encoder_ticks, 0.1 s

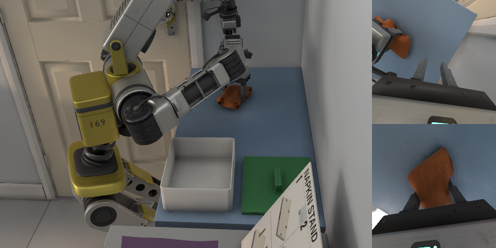R joints 105 -15 -111 61 -64 76 26, 435 133 16, 0 0 -100, 69 -72 0, 61. L joints 124 49 -115 88 -68 92 -159, 476 285 143, 0 0 -100, 24 97 0, 34. Torso joints 267. Base. Camera -84 -1292 936, 19 81 -56, 96 -28 -8
3242,1876,781,2746,1315,2910,2349,61,3459,2602,740,3048,1269,3100,235,34,267,0,0,2048

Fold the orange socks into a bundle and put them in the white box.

3243,1881,780,2756,1314,2906,2354,46,3459,2603,740,3048,1269,3100,235,34,267,0,0,2048
